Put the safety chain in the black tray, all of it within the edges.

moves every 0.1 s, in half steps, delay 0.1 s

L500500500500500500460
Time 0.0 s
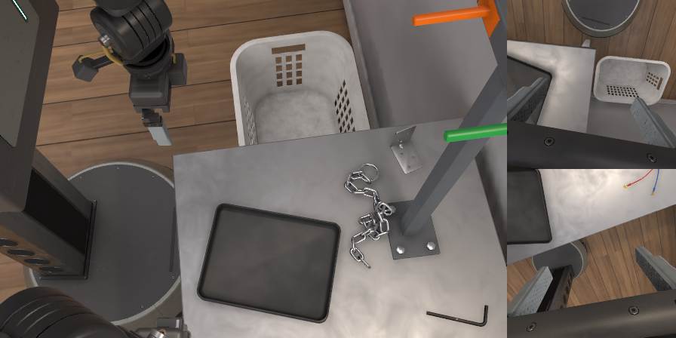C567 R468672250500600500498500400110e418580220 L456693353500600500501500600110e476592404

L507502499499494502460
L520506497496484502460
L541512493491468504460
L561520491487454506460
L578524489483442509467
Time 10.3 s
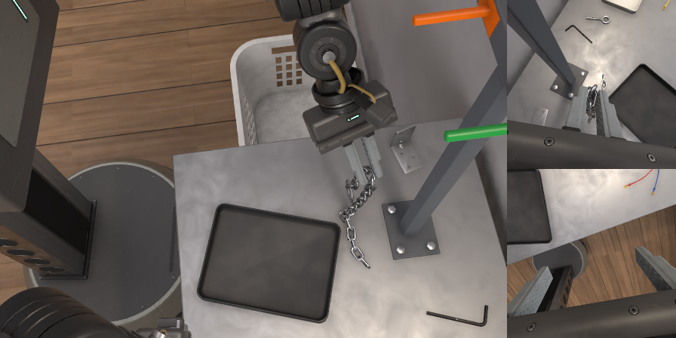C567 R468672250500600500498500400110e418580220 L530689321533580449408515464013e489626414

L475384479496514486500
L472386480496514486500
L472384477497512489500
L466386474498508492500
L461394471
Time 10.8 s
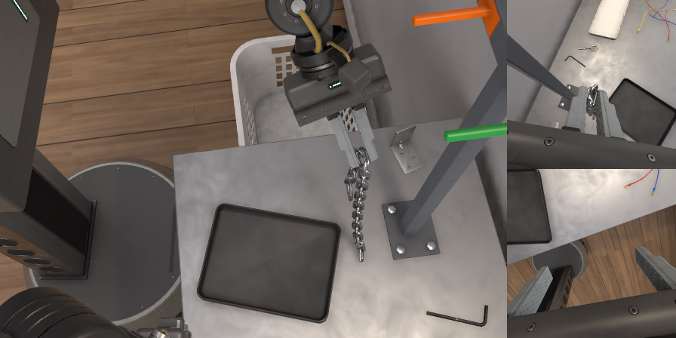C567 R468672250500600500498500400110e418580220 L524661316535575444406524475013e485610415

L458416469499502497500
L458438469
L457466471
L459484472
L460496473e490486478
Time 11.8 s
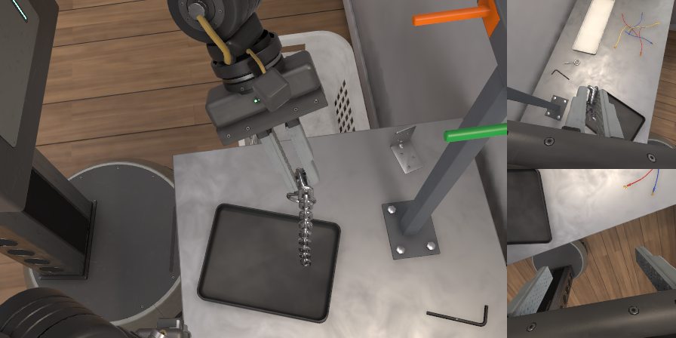C567 R468672250500600500498500400110e418580220 L504645302535574443406526476013e477595403

L484498491
L491500495
L497498498
hold
hold
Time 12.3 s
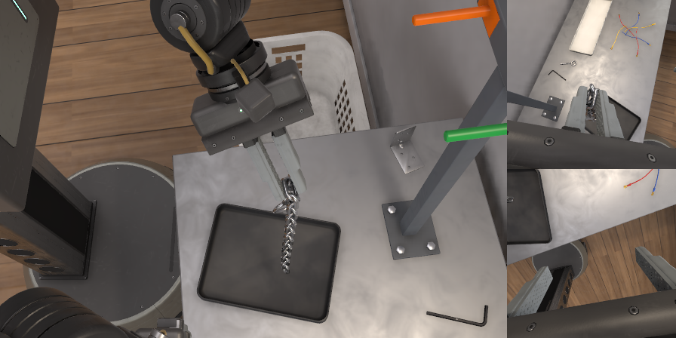C567 R468672250500600500498500400110e418580220 L501645300535574443406526476013e476594401

hold
hold
hold
hold
hold
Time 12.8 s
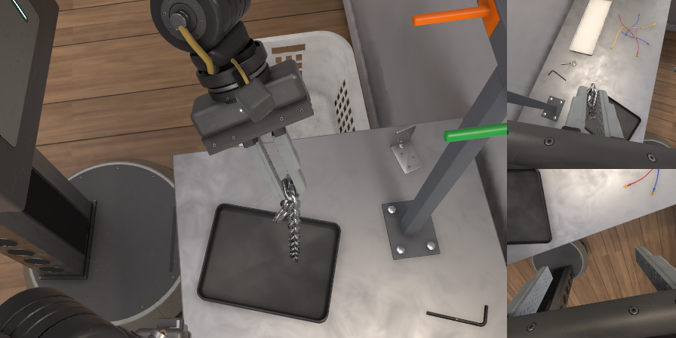C567 R468672250500600500498500400110e418580220 L501645300535574443406526476013e476594401

hold
hold
hold
hold
hold
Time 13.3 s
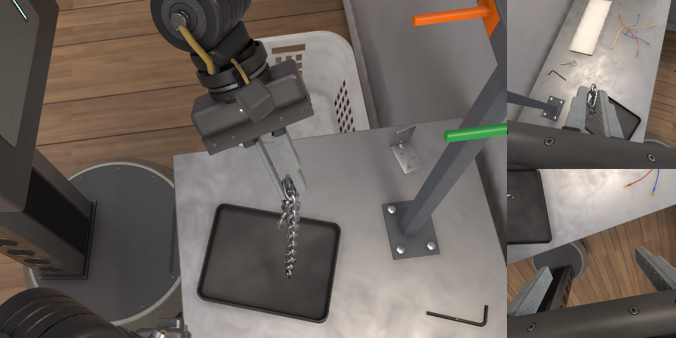C567 R468672250500600500498500400110e418580220 L501645300535574443406526476013e476594401

hold
hold
hold
hold
hold
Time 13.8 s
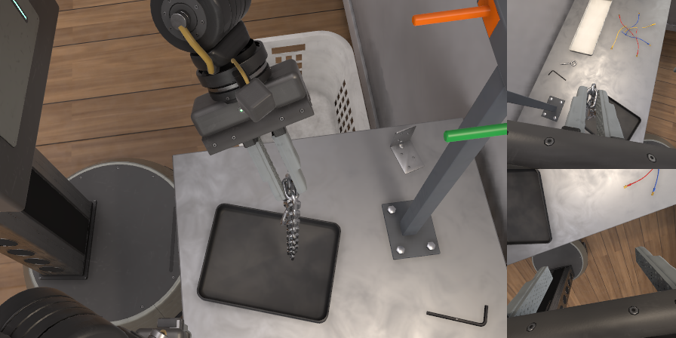C567 R468672250500600500498500400110e418580220 L502645300535574443406526476013e476594401

hold
hold
hold
hold
hold
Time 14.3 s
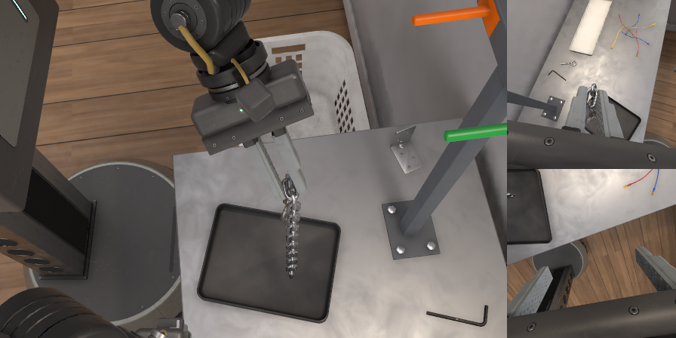C567 R468672250500600500498500400110e418580220 L502645300535574443406526476013e476594401

hold
hold
hold
hold
hold
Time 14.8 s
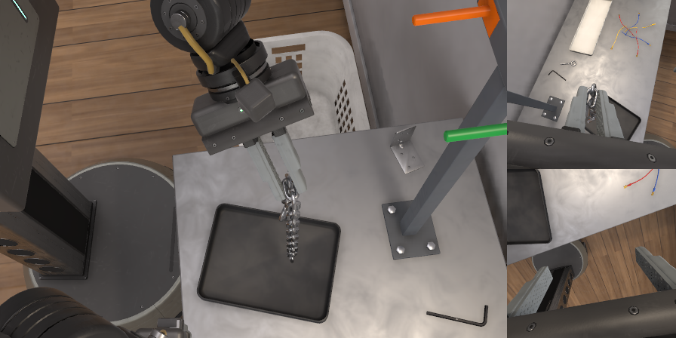C567 R468672250500600500498500400110e418580220 L502645300535574443406526476013e476594401

hold
hold
hold
hold
hold
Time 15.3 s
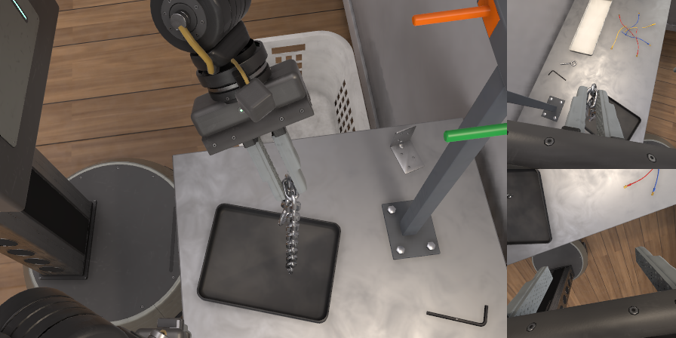C567 R468672250500600500498500400110e418580220 L501645300535574443406526476013e476594401

hold
hold
hold
hold
hold
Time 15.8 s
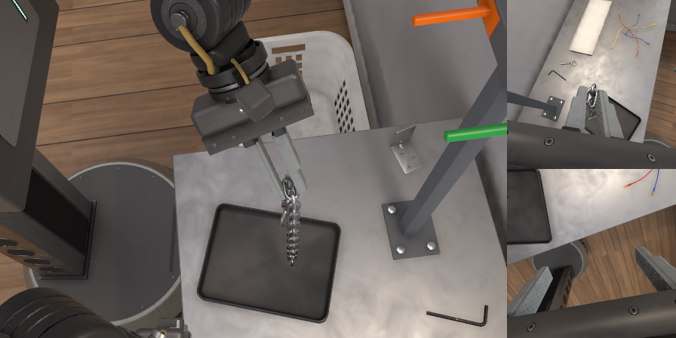C567 R468672250500600500498500400110e418580220 L502645300535574443406526476013e476594401

hold
hold
L497512501
L497526501501500503500
L499548502502500504500
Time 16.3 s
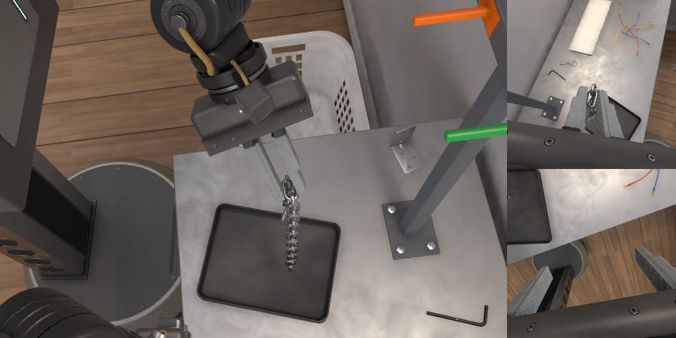C567 R468672250500600500498500400110e418580220 L501646300535574443406525476013e476594401

L501562503504500505500
L499576502504500505500
L496580502504500505500
L494582503505500503500
L491582504505502503500
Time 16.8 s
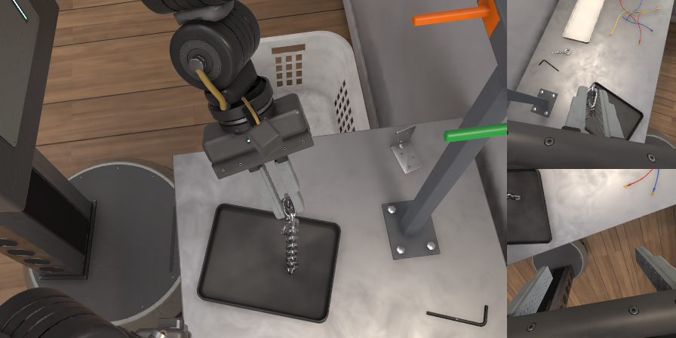C567 R468672250500600500498500400110e418580220 L501663300532578446405522476013e480603399

L487580502506502506500
L486582504506502506500
L486580504504500505500
L485580505504500505500
L485580505506500506500
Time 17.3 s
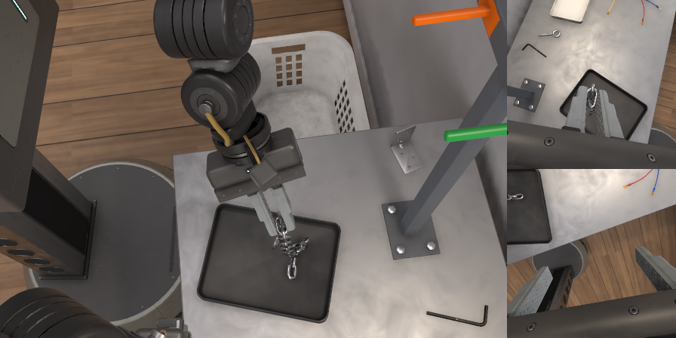C567 R468672250500600500498500400110e418580220 L498684301528581449404520478013e484615396

L486580504506500506500
L486582504504500505500
L486582504504500505500
L485580505504502505500e502542488
L484578504506502506500e500542484
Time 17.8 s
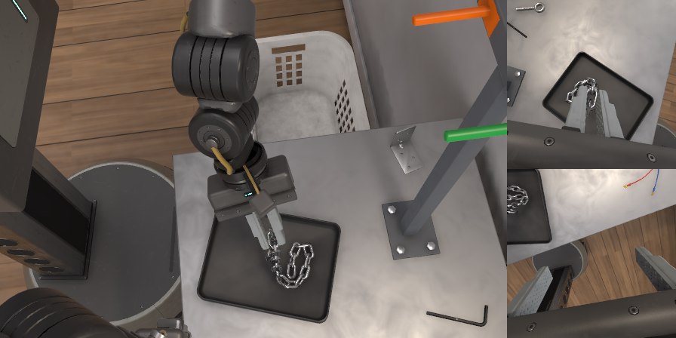C567 R468672250500600500498500400110e418580220 L495704301524585453403516479013e486628394

L477578508507500504500
L473578507504500505500
L467576509504500505500
L462570510
L457564510
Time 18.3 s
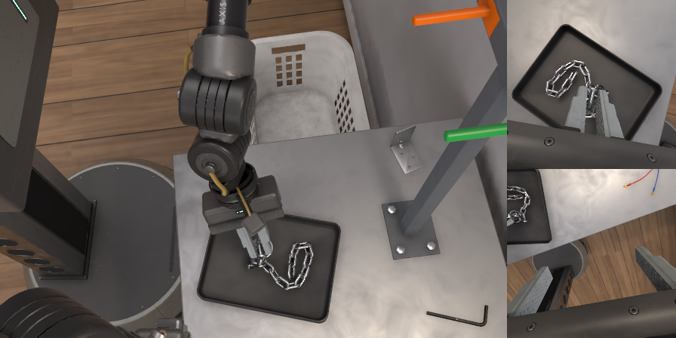C567 R468672250500600500498500400110e418580220 L489723303520588456403513481013e485639391

L457558510
L466542508
L476528505
L487514502
L495506501
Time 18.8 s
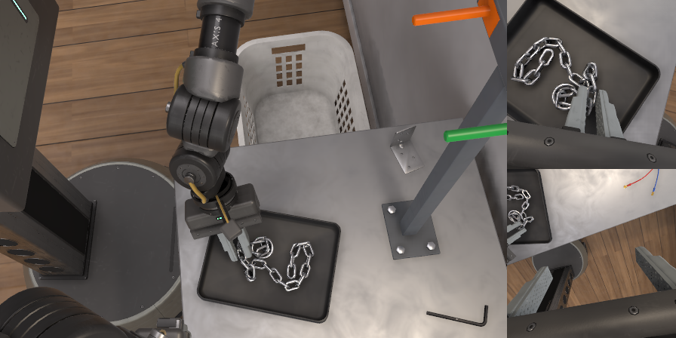C567 R468672250500600500498500400110e418580220 L481734305520588456403513481013e485648389

hold
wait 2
L502500501500500500528
hold
L500500500
hold
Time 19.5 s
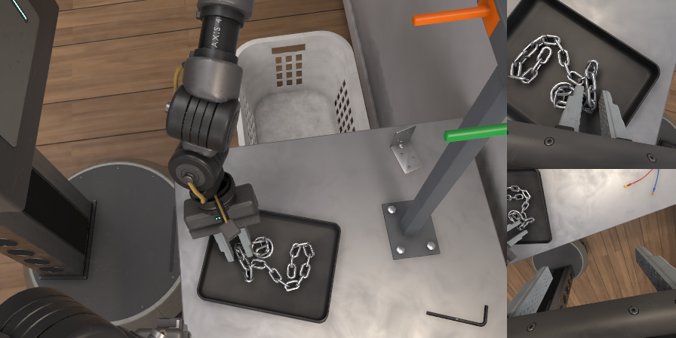C567 R468672250500600500498500400110e418580220 L481735305520588456403513481029e485649390

hold
hold
L500494500
L500480500
L500456500
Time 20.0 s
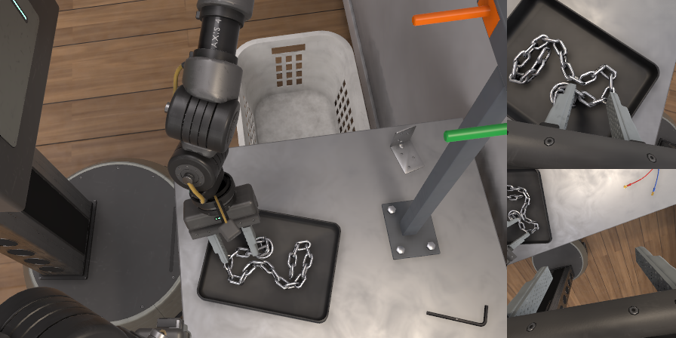C567 R468672250500600500498500400110e418580220 L481734305520588456403513481041e485649389

L500428500
L500408500
L500400500
L499410502
L500430500
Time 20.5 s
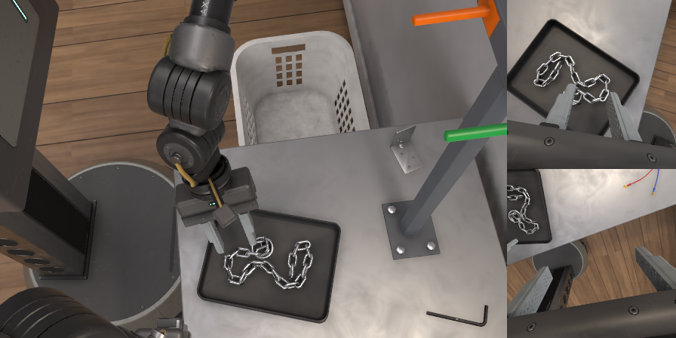C567 R468672250500600500498500400110e418580220 L481715305521587456403513481041e485636390

L500458500
L500480500
L500494500
hold
hold
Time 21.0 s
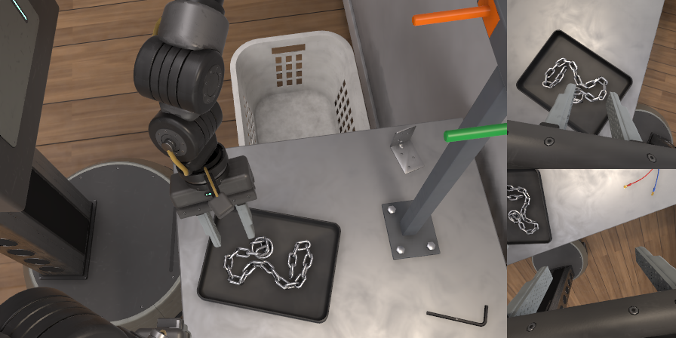C567 R468672250500600500498500400110e418580220 L481707305520588456403513481041e485629391

hold
hold
hold
hold
hold
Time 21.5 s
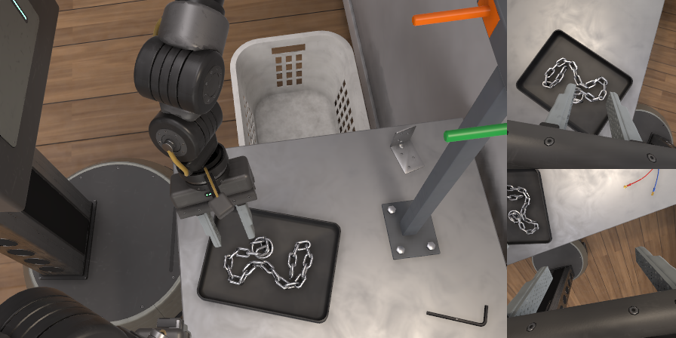C567 R468672250500600500498500400110e418580220 L481707305520588456403513481041e485629391

hold
hold
hold
hold
hold
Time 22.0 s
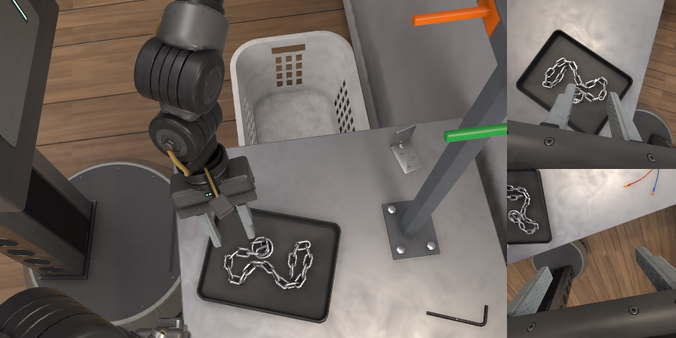C567 R468672250500600500498500400110e418580220 L481707305520588456403513481041e485629391

done
